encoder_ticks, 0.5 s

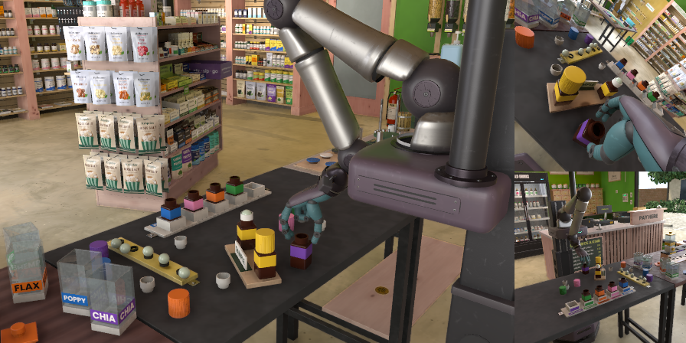R joints -7 65 -9 142 -13 -64 4, 331 24 79, 0 0 -100, 98 20 0, 49, tips 15 15 124, 24 79 126, 7 79 125, -10 40 66, -21 39 59. Torso joints 832. Base. Camera -285 916 582, 62 -73 -30, -76 -65 0
1966,2783,1943,3661,1898,1320,2096,49,15,15,124,24,79,126,7,79,125,-10,40,66,-21,39,59,832,0,0,2048

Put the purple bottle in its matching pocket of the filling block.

1969,2834,1950,3635,1909,1294,2090,24,15,22,124,24,68,126,7,69,125,-10,40,65,-21,38,59,832,0,0,2048
